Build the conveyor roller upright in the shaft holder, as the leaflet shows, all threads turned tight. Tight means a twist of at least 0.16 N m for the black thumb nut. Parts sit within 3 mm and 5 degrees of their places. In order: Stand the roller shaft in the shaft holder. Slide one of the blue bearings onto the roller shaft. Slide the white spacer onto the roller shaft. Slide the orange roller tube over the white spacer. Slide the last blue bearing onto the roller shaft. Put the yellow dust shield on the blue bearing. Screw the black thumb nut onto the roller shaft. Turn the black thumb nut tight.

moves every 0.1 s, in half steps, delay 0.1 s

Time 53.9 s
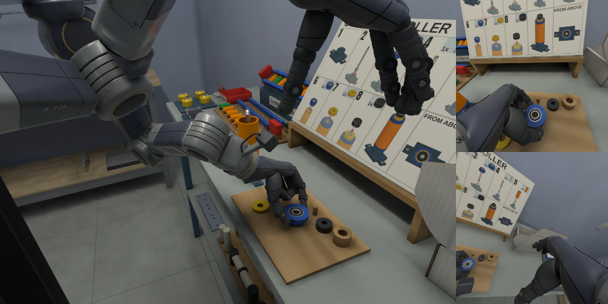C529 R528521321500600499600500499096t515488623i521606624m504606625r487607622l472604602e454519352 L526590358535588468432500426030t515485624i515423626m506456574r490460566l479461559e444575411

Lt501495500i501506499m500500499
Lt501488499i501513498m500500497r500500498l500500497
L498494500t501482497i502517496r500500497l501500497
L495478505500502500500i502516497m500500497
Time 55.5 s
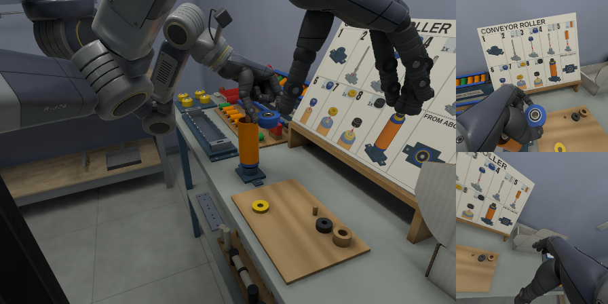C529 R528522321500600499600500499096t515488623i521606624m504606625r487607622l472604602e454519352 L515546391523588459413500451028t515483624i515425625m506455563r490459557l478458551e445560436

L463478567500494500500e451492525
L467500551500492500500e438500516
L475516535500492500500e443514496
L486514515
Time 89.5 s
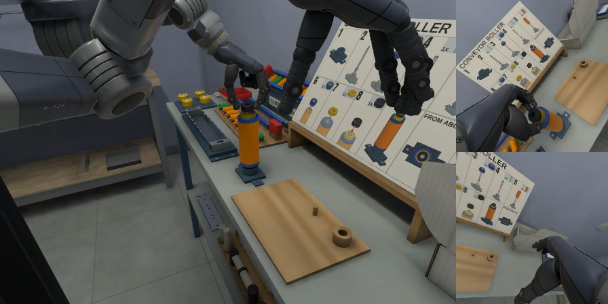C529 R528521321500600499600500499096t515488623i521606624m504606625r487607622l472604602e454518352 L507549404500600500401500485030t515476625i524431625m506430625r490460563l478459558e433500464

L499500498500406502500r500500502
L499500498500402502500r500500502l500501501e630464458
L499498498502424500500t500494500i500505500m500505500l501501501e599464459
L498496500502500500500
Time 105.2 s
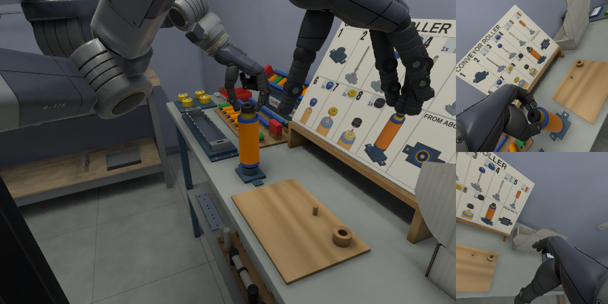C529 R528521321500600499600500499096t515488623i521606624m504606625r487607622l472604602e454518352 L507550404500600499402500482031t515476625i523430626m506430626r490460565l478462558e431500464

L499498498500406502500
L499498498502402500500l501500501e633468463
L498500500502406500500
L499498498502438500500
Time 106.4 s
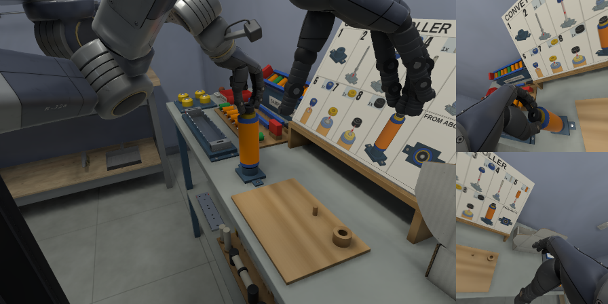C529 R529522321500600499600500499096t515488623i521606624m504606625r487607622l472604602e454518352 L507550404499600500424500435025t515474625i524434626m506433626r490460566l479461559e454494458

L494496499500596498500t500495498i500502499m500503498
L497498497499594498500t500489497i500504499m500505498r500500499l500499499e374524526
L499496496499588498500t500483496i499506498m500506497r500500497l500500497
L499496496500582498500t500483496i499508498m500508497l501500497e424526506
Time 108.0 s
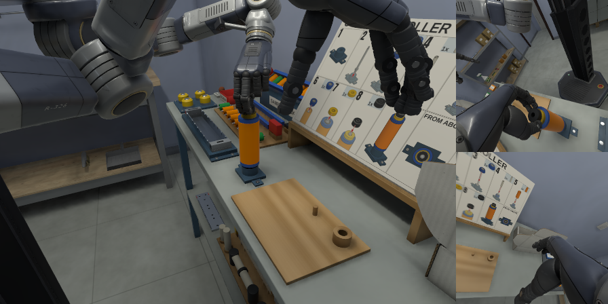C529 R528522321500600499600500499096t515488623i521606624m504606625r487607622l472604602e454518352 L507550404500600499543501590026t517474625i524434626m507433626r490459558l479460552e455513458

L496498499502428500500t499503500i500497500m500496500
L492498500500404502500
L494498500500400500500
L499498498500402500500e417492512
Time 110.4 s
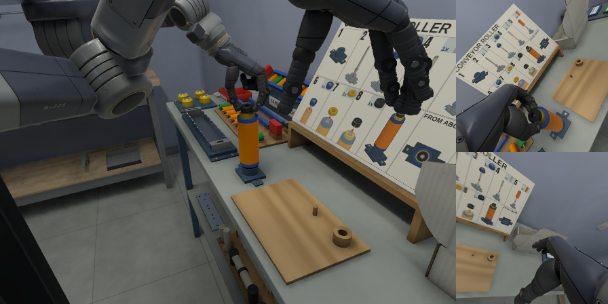C529 R528522321500600499600500499096t515488623i521606624m504606625r487607622l472604602e454518352 L507550404499600501403498523024t516473624i524434625m506434625r491460564l479461558e425501464

L498496500499580498500t500487497m500507498r500500497l501499497
L498498500499586498500r500500497e519562497
L500498498500592498500l500500498
L500498498500596498500i499507499r499500497l500500498
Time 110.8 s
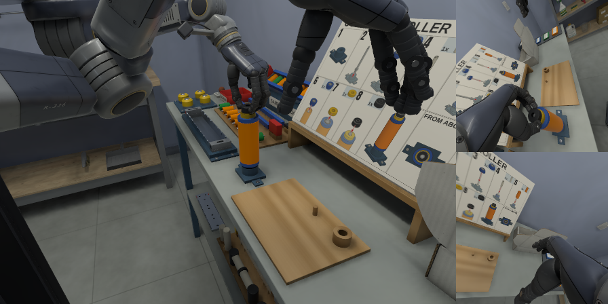C529 R528521321500600499600500499096t515488623i521606624m504606625r487607622l472604602e454518352 L507550404500600500444500583024t516473624i524435625m507434625r491460561l479460555e427513464

L499498498502598500500
L499498498502600500500t499486496r500499497l500499498e592502488
L499498498500602498500t499488497i499505498
L499498498500600498500t500495499i500502499m500502499r500500499e595488476
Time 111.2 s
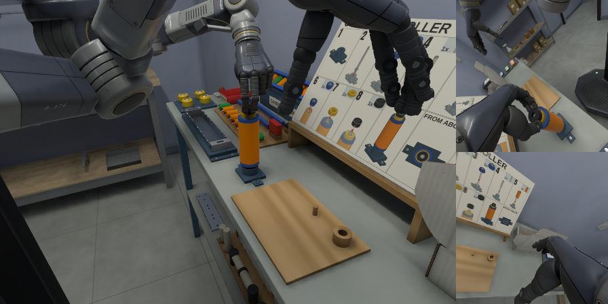C529 R528522321500600499600500499096t515488623i521606624m504606625r487607622l472604602e454518352 L507550404500600499507501600024t516474624i524435625m507434625r490459558l479459552e445517461

L499500498502598500500t500501500i500499500m500499500r500501502l500501501e589476473
L499498498504566501500t500502500i500498500m500498500e563474479
L497498497502526500500t499502500i500498500m500498500
hold
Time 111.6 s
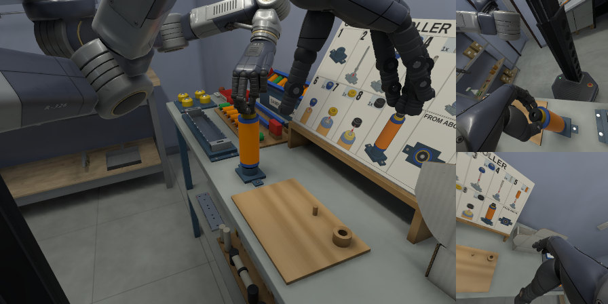C529 R528522321500600499600500499096t515488623i521606624m504606625r487607622l472604602e454518352 L507550404500600499552501585029t517476624i524432625m507432625r490460559l478460553e457513457

hold
hold
hold
hold
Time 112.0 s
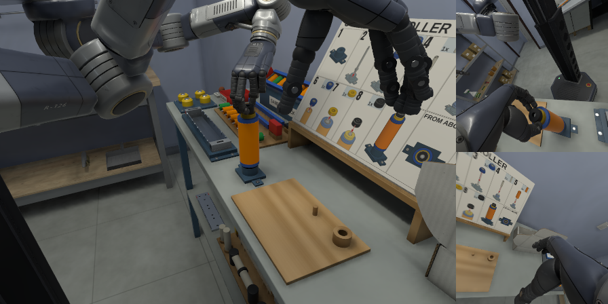C529 R528521321500600499600500499096t515488623i521606624m504606625r487607622l472604602e454518352 L507550404500600499552501585030t516476624i524432625m507432625r490460559l478460553e457513457

hold
hold
L498498500502458500500e463500516
L498498500502416500500
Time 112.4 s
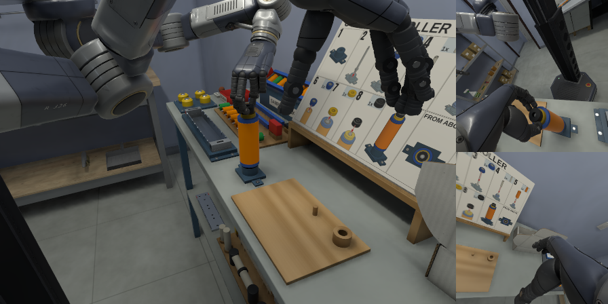C529 R528522321500600499600500499096t515488623i521606624m504606625r487607622l472604602e454518352 L507550404499600500541500591030t516476624i524432625m507432625r490460559l478460553e454513458

L496498501500402500500i500499500m500499500e406508528
L494496499499400498500t500499500r500500501l500500501
L497498497500400498500e410494515
L499498496500402500500
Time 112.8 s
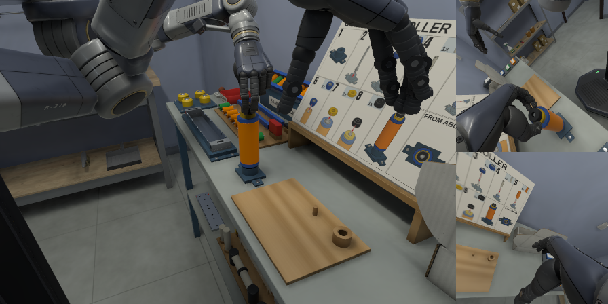C529 R528521321500600499600500499096t515488623i521606624m504606625r487607622l472604602e454518352 L507550405500600501467499594030t516476624i524431625m507431626r490460560l478460554e434513463

L499498496498406500500t499500500r500500502l501500502e433464504
L499498498498410500500r500499504l501501503
L497498497498414500500
L497498497498420500500r500500502l500500502
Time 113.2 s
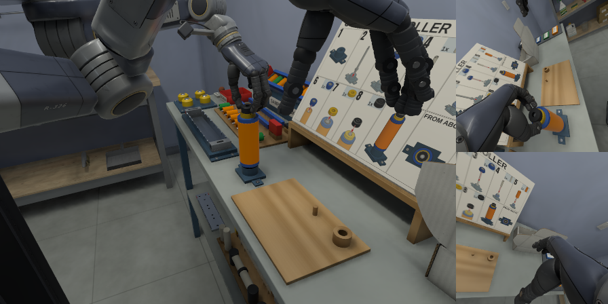C529 R528521321500600499600500499096t515488623i521606624m504606625r487607622l472604602e454518352 L507550405500600500414500552030t515476624i524431625m507431626r491460564l479461557e422503464

L497498495500424500500r500500502e512470501
L499498496500420502500l500500501e545496501
L500498498500416500500l500500501
L500500500500412500500
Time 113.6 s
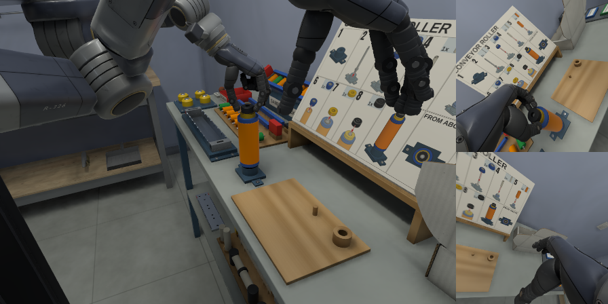C529 R528522321500600499600500499096t515488623i521606624m504606625r487607622l472604602e454518352 L507550404499600500400499494030t515476624i524431625m507430626r491460565l479461558e430498464

L499500498500408500500l500500501
L499498498500404500500
L499498498500402502500t500498500i500501500m500502500e629478454
L499498498501460502500t500495500i500505500m500506500
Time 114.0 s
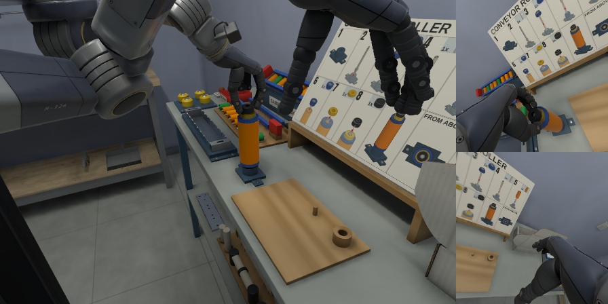C529 R528521321500600499600500499096t515488623i521606624m504606625r487607622l472604602e454518352 L507550404500600499429500430029t515475624i524431625m507431626r491460566l479461559e456493457

L499500498502542500500
L494500500500584500500t499500500i500505500m500500499e387518540
L491498502500594500500i500505500
L496498499500592500500t499495499i499501500m500504499e381520522
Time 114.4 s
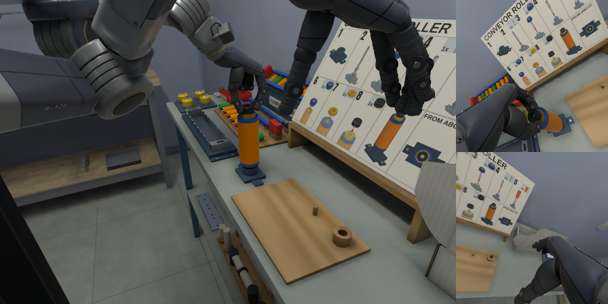C529 R528521321500600499600500499096t515488623i521606624m504606625r487607622l472604602e454518352 L507550405499600500404499471027t515475625i524435626m507432625r491460566l479461559e438496463

L499498496500586498500t500489497i499505498m499507498r499500498l500499498
L501498496500582498500t501484496i498508497m499509498r500500497l501500497
L500498498498580500500r500500497l501499497
L498496500498580500500t501486497i499507498m500507498r500500497l501499498
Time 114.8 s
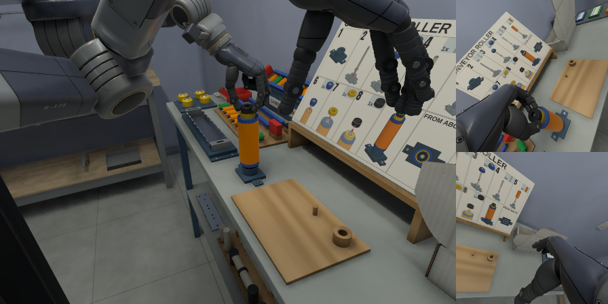C529 R528522321500600499600500499096t515488623i521606624m504606625r487607622l472604602e454518352 L507550404499600500408499540023t516473624i523435625m506435625r490460563l479460556e423502464

L498498500500584498500t501485496i499508498r500500497l500500498
L500498500500590498500t501487497i499507498r500500497l500500498
L499498498500594500500t500489497i499506498m500505498r500500497l500500498
L499498498500598500500l500499498
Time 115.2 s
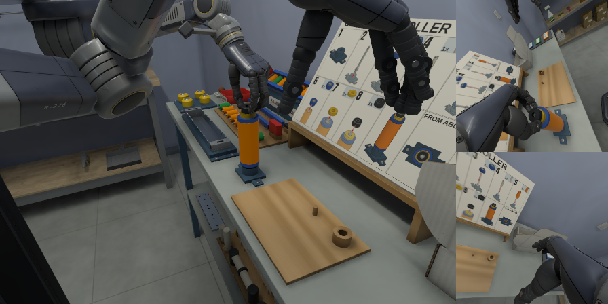C529 R528521321500600499600500499096t515488623i521606624m504606625r487607622l472604602e454518352 L507550405499600500447500585023t516473624i524435625m506435625r490460559l479460554e429513464

L499498498500600498500r500499497l500499498
L499498498500600498500t499488497i499507498m500506498l500499498e593500484
L497498497500600498500t500494499i500504499m500503499r500500499l500500499
L499500498502600499500t501500500i500499500m500500501r500501502l500501501e595480472
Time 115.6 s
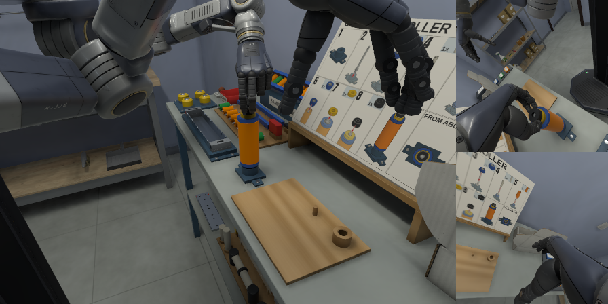C529 R528522321500600499600500499096t515488623i521606624m504606625r487607622l472604602e454518352 L507550405500600499520501598024t516473624i524435625m506435625r490459557l478459552e448515460

L499498498502554500500t500501500i500498500m500498500e548462487
L499498498502474500500t499503500i500497500m500497500e474470512
L496500499500418500500
L494498500500402500500
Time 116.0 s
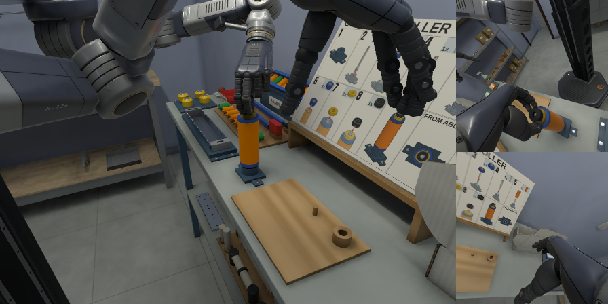C529 R528522321500600499600500499096t515488623i521606624m504606625r487607622l472604602e454518352 L507550404500600500515500599030t516476625i524431625m506432626r491460559l478460553e446511461

L496496499500400500500
L499498498500400498500t500499500m500499500r500500502l501500502
L499498496500404500500e419472509
L499498496498408500500t499499500r500500502l500501504
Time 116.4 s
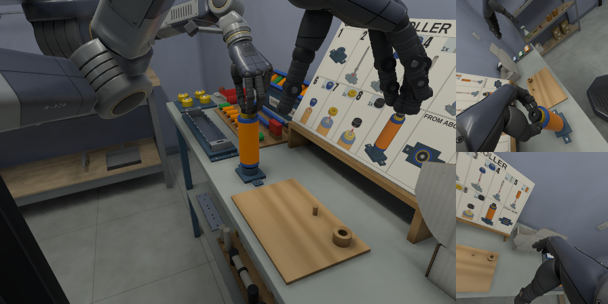C529 R528522321500600499600500499096t515488623i521606624m504606625r487607622l472604602e454518352 L507550405499600501443499582030t516476625i524431625m506431626r491460560l479460554e428509464

L497498497498412500500r500500502l500501504
L497498497498418500500r500500502
L497498497500424500500r500500502
L497500495500424502500r500500502l500500501e527482500
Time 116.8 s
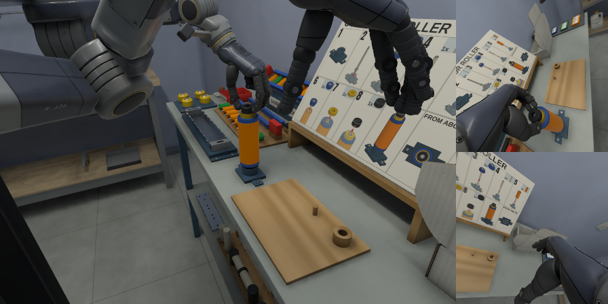C529 R528521321500600499600500499096t515488623i521606624m504606625r487607622l472604602e454518352 L506550405499600501403499526030t515476625i524431625m506431626r491460563l479461558e422496463

L499498496500420500500r500500502e554524505
L500498498500416500500
L500500500500410500500r499500502
L499500498500406500500e624466473
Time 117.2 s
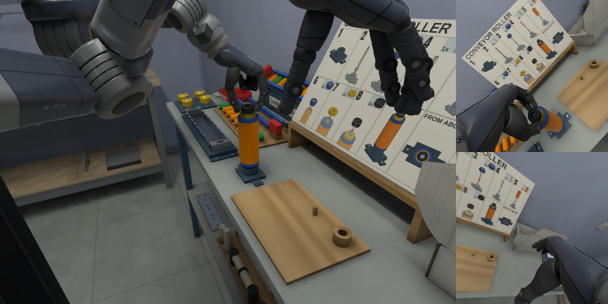C529 R528521321500600499600500499096t515488623i521606624m504606625r487607622l472604602e454518352 L507550404500600500405500470030t515476625i524431625m506430626r490460565l478461559e438497463

L499498498500402500500
L500498498501410502500l501500501e619482453
L499498498501446502500
L496498499
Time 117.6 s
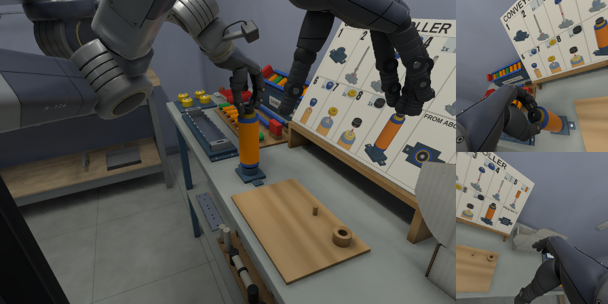C529 R529522321500600499600500499096t515488623i521606624m504606625r487607622l472604602e454518352 L507550404500600500437500422030t515476625i524431625m506430626r490460566l479461560e460492455

L494498500500496500500
hold
L499500498
L501500496501500502500t500494500i500505500m500506500
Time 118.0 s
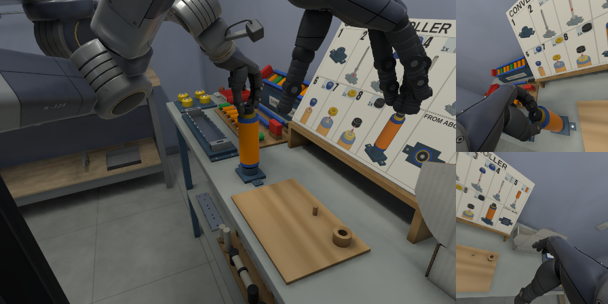C529 R528521321500600499600500499096t515488623i521606624m504606625r487607622l472604602e454518352 L507550404500600500439500421030t515475625i524431625m506431626r490460566l479461560e461492455

hold
Lt500497500i500506500m501506500
Lt501489497i499505498m500505497r500500499l500500499
Lt503472490i498512496m500513494r500500497l500500498
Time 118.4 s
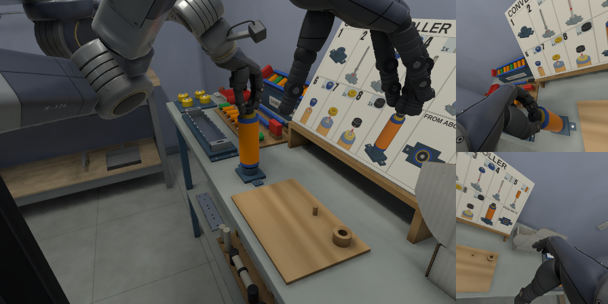C529 R528521321500600499600500499096t515488623i521606624m504606625r487607622l472604602e454518352 L507550404500600500439500421024t515474625i524435626m506434626r490460566l479461560e461492454

Lt505458480i497519493m499519490l501500497
Lt505457478i497521492m499521489r500500497
Li496522492m499523489r500500497l501499497
Lt505459479r500500497
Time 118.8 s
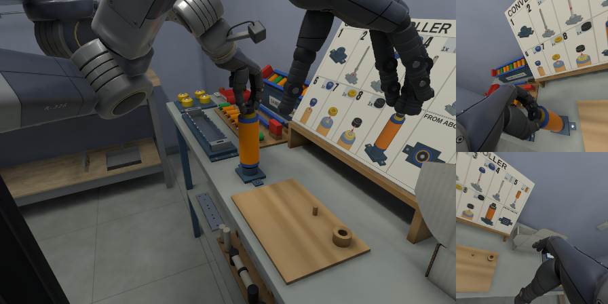C529 R528521321500600499600500499096t515488623i521606624m504606625r487607622l472604602e454518352 L507550404500600500439500421021t516471624i525435625m507434625r490460562l479461556e461492454

Li495522491r500500497l500500498
Lr500499497l500500498
L499496498500510500500
L499496498500526500500r500499497l500499498
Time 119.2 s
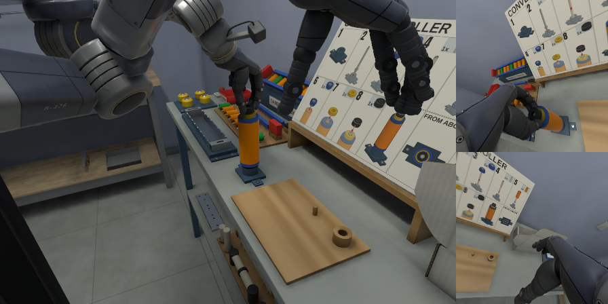C529 R528521321500600499600500499096t515488623i521606624m504606625r487607622l472604602e454518352 L507550404499600500437500423022t516471624i524434625m508434626r490460559l479460553e460492455

L497496497500536500500
L497496497500538500500e451500523
L499496498500538500500r500499499l500499499
L499496498500538498500
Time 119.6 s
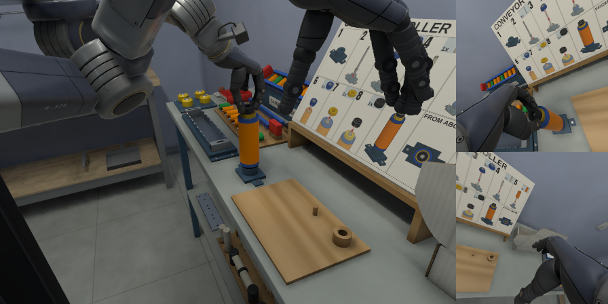C529 R528521321500600499600500499096t515488623i521606624m504606625r487607622l472604602e454518352 L507550404499600501415500447022t517471624i524434625m508434626r490459557l478459551e451493459

L499496498499538498500
L499496498498538500500r500498499
L497496497500538500500e448510512
L497496497500536498500
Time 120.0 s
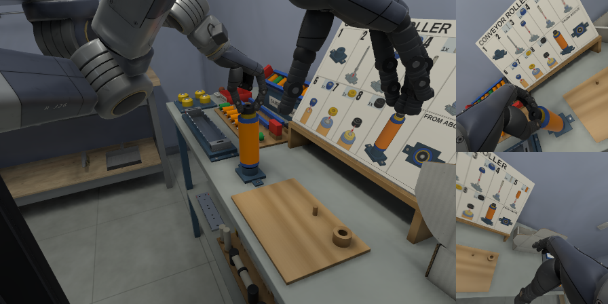C529 R528521321500600499600500499096t515488623i521606624m504606625r487607622l472604602e454518352 L507550405499600501405499470022t517471624i524434625m508434626r490457556l478459551e439496462

L499496498500536498500
L499496498500538500500
L499496498498538500500e458512502
L499496498498538500500
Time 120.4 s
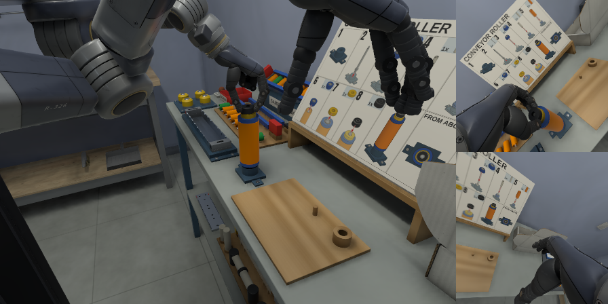C529 R528521321500600499600500499096t515488623i521606624m504606625r487607622l472604602e454518352 L507550404499600501400499498022t517471624i524434625m508434626r490457556l478459551e429499464

L497496497500538500500
L497494497500538498500
L499494498500538498500
L499496498500538500500
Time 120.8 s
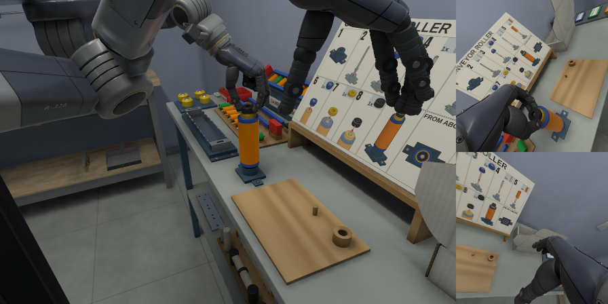C529 R528522321500600499600500499096t515488623i521606624m504606625r487607622l472604602e454518352 L507550405500600501404500527022t517471624i524434625m508434626r490457556l478459551e423503464

L499496498500538500500
L497494497500538498500
L497496497500538498500e502516499
L499496498500538500500
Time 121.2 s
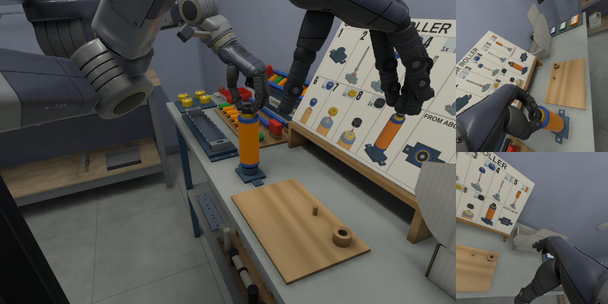C529 R528522321500600499600500499096t515488623i521606624m504606625r487607622l472604602e454518352 L507550405500600501415500553022t517471624i524434625m508434626r490457556l478459551e422508464

L499494498500538500500
L499496498500538500500
L497496497500532500500
L497496497500520500500t503458479i497522492m497523488
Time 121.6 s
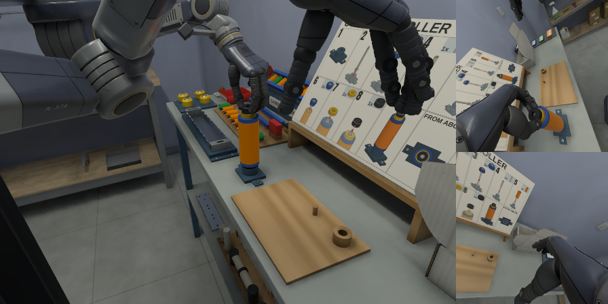C529 R528521321500600499600500499096t515488623i521606624m504606625r487607622l472604602e454518352 L507550405500600500434500575022t517471624i524434625m508434626r490457556l478459551e426512464

L497496497500514500500
L497496497500512500500e511498499
L499496498500512498500m500521490
L499496498500512498500
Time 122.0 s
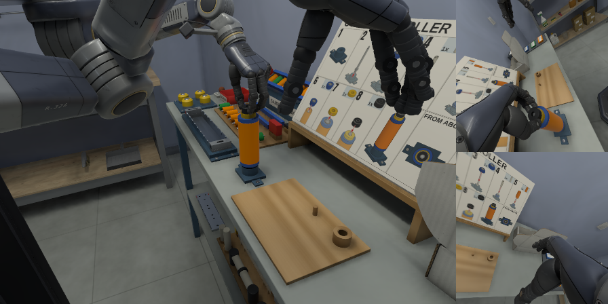C529 R528521321500600499600500499096t515488623i521606624m504606625r487607622l472604602e454518352 L507550405500600500441500580020t517470624i523434625m503436625r490457556l478459551e427513464

L499496498500520500500
L499496498500530500500
L499496498500536500500t501459479i498523491
L499496498500538500500t499466485i498519494m504516493l500499499e532502498
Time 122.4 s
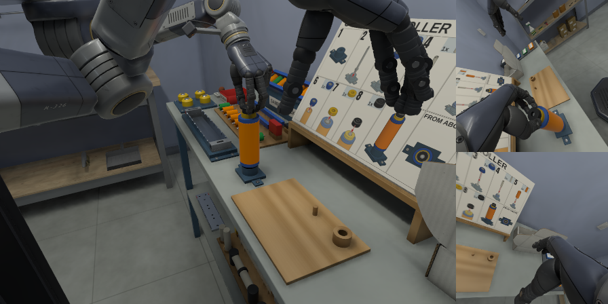C529 R528522321500600499600500499096t515488623i521606624m504606625r487607622l472604602e454518352 L507550404500600500459500591020t518470624i524434625m501436625r490457556l478459551e432515463

L499496498500538498500t497471488i498516495m504514494
L497496497502538499500t497469487m503516493
L497496497502538500500t498465484i497519493m501519491
L499496498500538500500t499461480i496520492m501521489
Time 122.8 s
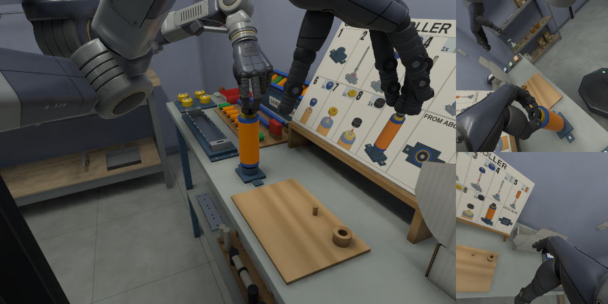C529 R528521321500600499600500499096t515488623i521606624m504606625r487607622l472604602e454518352 L507550405501600501486500599020t518470624i525435626m505435626r490457556l478458550e439516462

L499496498500530500500t499459479i496521492e530496495
L497496497500520500500t498459479
L497498497500492500500
hold
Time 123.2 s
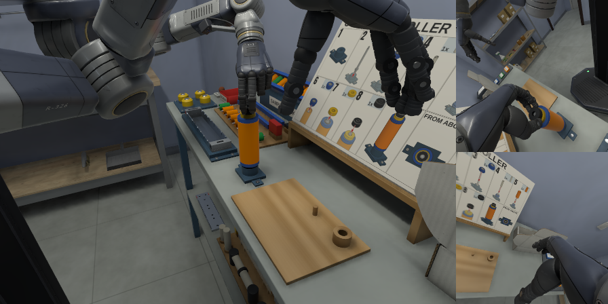C529 R528522321500600499600500499096t515488623i521606624m504606625r487607622l472604602e454518352 L507550405501600500497500600021t519471624i526435625m507435626r490457556l478458550e442516462

hold
L497498497
hold
Lt498478492i497510497m499512495
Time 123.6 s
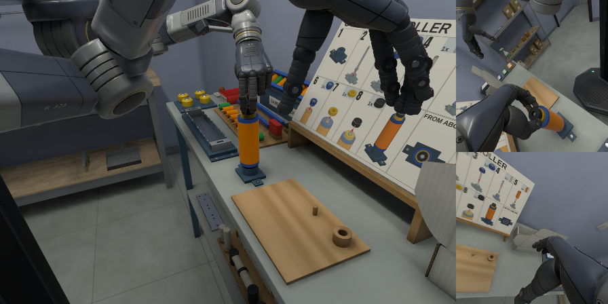C529 R528522321500600499600500499096t515488623i521606624m504606625r487607622l472604602e454518352 L507550405501600500494500600021t518471624i526435625m507435626r490457556l478458550e441516462

Lt499500500i500501500m500501500
Lt500501500i500499500m500499500
Lt500502500i500497500m501497500
Lt500502500i500496500m501496500
Lt499507500i500493500m500493500r500501502l500501502
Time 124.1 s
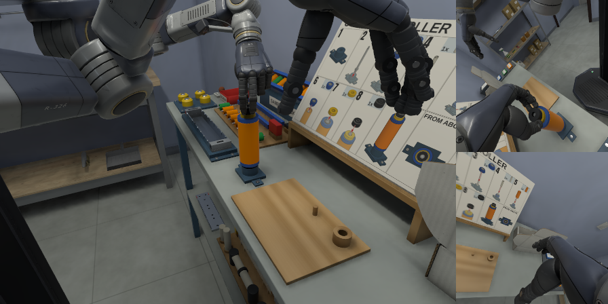C529 R528521321500600499600500499096t515488623i521606624m504606625r487607622l472604602e454518352 L507550405501600500494500600027t518474625i526433626m507432626r490457556l478458550e441516462

Lt498506500i499495500m499495499r500504504
Lt498503500i498498500m499498499r500501505l501502505
Lt498500500r500501503l501503504
Lm500501500r500499504l501501505
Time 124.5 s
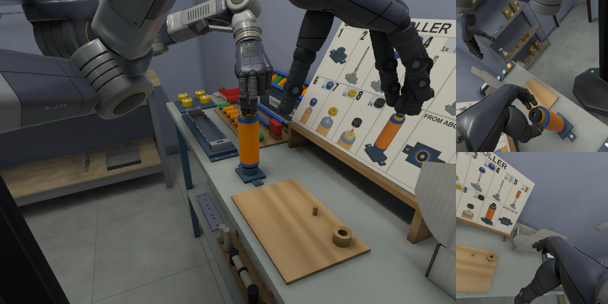C529 R528521321500600499600500499096t515488623i521606624m504606625r487607622l472604602e454518352 L507550405501600500495500600037t516480625i525427626m507427625r490459560l478460554e441516462

Li499500500r500500504l500501504
Ll500500503
Lr500500502
Lr500501501
